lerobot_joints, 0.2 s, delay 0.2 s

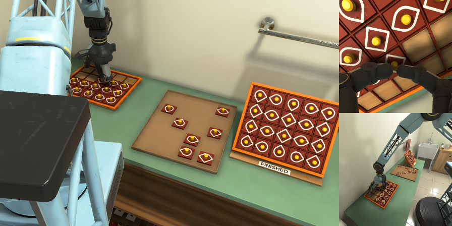R joints -9 54 -2 91 7 31 -35, 801 112 28, 6 5 -100, 80 60 8, 6, tips 0 -17 158, 30 111 168, 0 12 160, -30 111 168. Torso joints 539. Camera -283 -245 772, 76 4 -64, 9 -100 4
{"j1.pos": -8.9, "j2.pos": 54.1, "j3.pos": -1.7, "j4.pos": 90.9, "j5.pos": 6.9, "j6.pos": 31.2, "j7.pos": -34.8, "grip.pos": 4, "thumb_x.pos": 0.0, "thumb_y.pos": -16.9, "thumb_z.pos": 158.1, "index_x.pos": 30.3, "index_y.pos": 110.7, "index_z.pos": 167.7, "middle_x.pos": 0.0, "middle_y.pos": 11.9, "middle_z.pos": 160.3, "ring_x.pos": -30.3, "ring_y.pos": 110.5, "ring_z.pos": 167.9, "t1.pos": 539.1}

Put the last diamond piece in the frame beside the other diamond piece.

{"j1.pos": -8.9, "j2.pos": 54.1, "j3.pos": -1.7, "j4.pos": 90.9, "j5.pos": 6.9, "j6.pos": 31.1, "j7.pos": -34.7, "grip.pos": 5, "thumb_x.pos": 0.0, "thumb_y.pos": -17.8, "thumb_z.pos": 157.9, "index_x.pos": 30.3, "index_y.pos": 110.5, "index_z.pos": 167.8, "middle_x.pos": 0.0, "middle_y.pos": 13.1, "middle_z.pos": 160.4, "ring_x.pos": -30.3, "ring_y.pos": 110.4, "ring_z.pos": 168.0, "t1.pos": 539.0}
